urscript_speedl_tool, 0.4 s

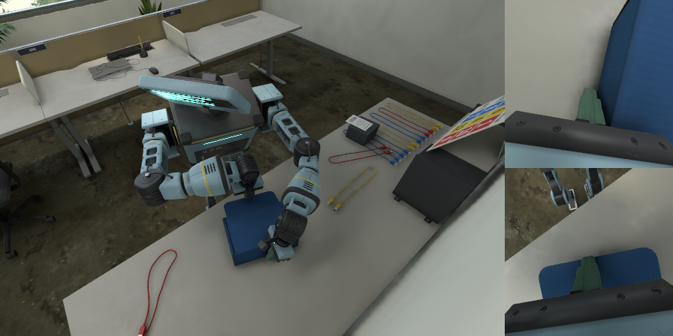R -52 824 590, -6 98 16, 95 1 30, 0. L 30 885 366, -32 94 -10, -29 0 96, 0. Base. Camera 912, -3 74 67, 100 4 0

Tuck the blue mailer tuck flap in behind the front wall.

speedl(in_tool([-0.012, 0.001, 0.082, 0.00, 0.00, 0.00]), a=5) # right
rq_move(254) # right
speedl(in_tool([0.000, 0.001, 0.000, 0.00, 0.00, 0.00]), a=5) # left
rq_move(254) # left
set_base([0.000, 0.000, 0.000])
